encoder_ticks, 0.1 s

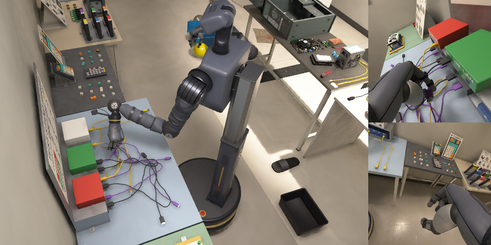R joints -16 50 40 121 84 -90 -12, 367 -398 294, -9 18 -98, 90 43 0, 16, tips 15 25 125, 15 69 126, 7 43 74, -10 40 66, -22 39 60. L joints 14 -2 16 98 -54 -115 108, 403 439 126, 12 27 -96, 77 -63 -8, 0, tips -3 -50 117, 21 -46 122, 7 -45 62, -10 -43 56, -22 -42 51. Torso joints 821. Base. Camera -358 1142 1423, 30 -60 -74, -87 -49 5
1866,2620,2500,3425,3005,1019,1911,16,15,25,125,15,69,126,7,43,74,-10,40,66,-22,39,60,2206,2030,2234,3168,1431,743,3276,0,-3,-50,117,21,-46,122,7,-45,62,-10,-43,56,-22,-42,51,821,0,0,2048

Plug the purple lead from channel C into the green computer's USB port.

1866,2620,2500,3424,3006,1019,1911,15,15,25,124,15,69,126,7,43,74,-10,40,66,-21,39,59,2169,1987,2187,3213,1412,740,3268,0,16,-58,116,20,-37,117,7,-45,62,-11,-42,56,-22,-42,51,821,0,0,2048
